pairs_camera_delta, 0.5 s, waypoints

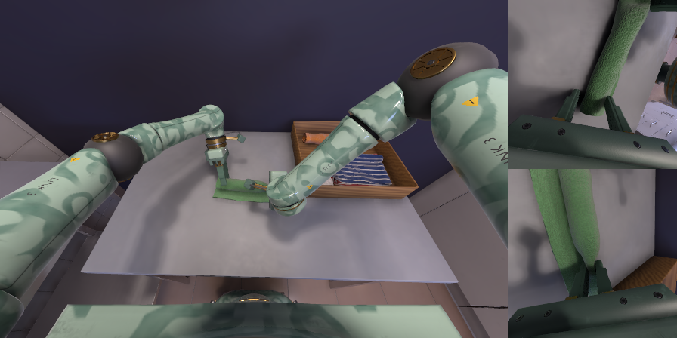R 67 64 588, -3 3 100, 0 -100 3, 14. L -106 35 618, 15 92 35, 0 36 -93, 47. Base. Head 0 52. Camera 1338, 0 -62 -79

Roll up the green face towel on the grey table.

R: position x=+0 y=+0 z=+1 rotation rx=+0.0 ry=+0.0 rz=+0.0 grip=-2 | L: position x=+0 y=+13 z=-2 rotation rx=-0.2 ry=-0.1 rz=+0.0 grip=-8 | base forward=+0 left=+0 turn_left=+0.0 | head pan=+0.1 tilt=+0.0
